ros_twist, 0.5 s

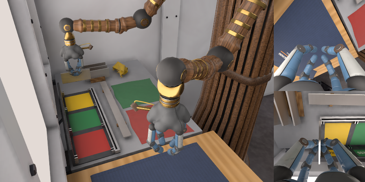R 738 -441 142, 0 -1 -100, 80 60 -1, 6, tips 0 -12 178, 13 2 178, 2 13 177, -11 -1 177. L 645 364 209, 0 0 -100, 0 -100 0, 28, tips 0 24 179, 23 0 179, 0 -23 178, -23 0 178. Base. Camera 992 818 794, -39 -74 -54, -88 48 -2

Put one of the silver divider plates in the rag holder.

right_twist: {linear: {x: 0.033, y: 0.029, z: -0.055}, angular: {x: 0.00, y: 0.00, z: 0.00}}
right_gripper: {position: 0.000}
right_thumb: {thumb_x: 0.000, thumb_y: 0.000, thumb_z: 0.000}
right_index: {index_x: -0.002, index_y: -0.004, index_z: 0.000}
right_middle: {middle_x: -0.002, middle_y: 0.000, middle_z: 0.002}
right_ring: {ring_x: 0.000, ring_y: 0.002, ring_z: 0.000}
left_twist: {linear: {x: 0.000, y: 0.000, z: 0.000}, angular: {x: 0.00, y: 0.00, z: 0.00}}
left_gripper: {position: 0.028}
left_thumb: {thumb_x: 0.000, thumb_y: 0.000, thumb_z: 0.000}
left_index: {index_x: 0.000, index_y: 0.000, index_z: 0.000}
left_middle: {middle_x: 0.000, middle_y: 0.000, middle_z: 0.000}
left_ring: {ring_x: 0.000, ring_y: 0.000, ring_z: 0.000}
cmd_vel: {linear: {x: 0.000, y: 0.000}, angular: {z: 0.000}}
